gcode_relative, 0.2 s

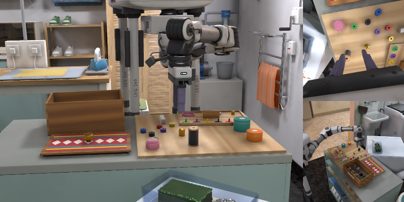R 819 -173 121, -1 -1 -100, -99 12 1, 47. Base. Camera 1835 -526 390, -94 25 -23, 26 97 -2

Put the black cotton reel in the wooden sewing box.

G91 G1 X24.8 Y19.9 Z-13.6
